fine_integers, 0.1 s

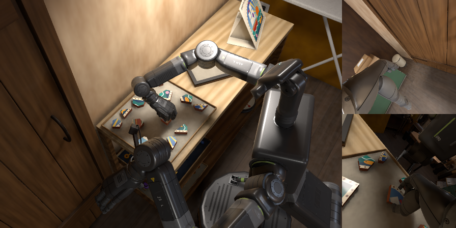R 492 -98 50, 0 0 -100, -100 -2 0, 28, tips 15 16 124, 15 75 125, 6 44 67, -10 40 60, -21 40 54. L 448 398 363, 0 -1 -100, -76 -65 1, 96, tips 15 12 123, 21 -106 124, 4 -106 125, -13 -107 122, -28 -104 102. Base. Camera 189 665 1240, 20 -54 -82, -95 -33 -1
49156,-9797,4966,22453,-21964,71,2803,1462,1633,12422,1494,7506,12518,605,4365,6741,-970,4021,5984,-2111,3968,5419,44786,39791,36304,28434,-13202,1,9600,1505,1203,12307,2109,-10566,12423,400,-10620,12530,-1253,-10690,12154,-2813,-10436,10222,0,0,0

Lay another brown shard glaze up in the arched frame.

49043,-11067,7468,21318,-23113,62,1286,1512,2831,12233,1612,6360,12308,605,4364,6485,-975,4078,5808,-2089,4015,5313,44750,39806,36332,28445,-13208,6,9600,1505,1203,12307,2109,-10566,12423,400,-10620,12530,-1253,-10690,12154,-2813,-10437,10222,-1,2,1
